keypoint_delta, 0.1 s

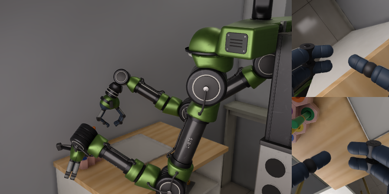R -153 599 1419, 9 100 -4, 95 -7 29, 22, tips 0 -21 131, 12 18 131, -12 18 131. L -294 687 1142, -35 93 9, -4 -11 99, 19, tips 0 19 130, 12 -18 131, -12 -17 131. Base. Camera 781, 0 31 95, 100 -1 0

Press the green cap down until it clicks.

R542480492509500500500499498t500503498i500500500m500500500 L500500500500501496500500505t500500501i500500500m500500500 B500500500
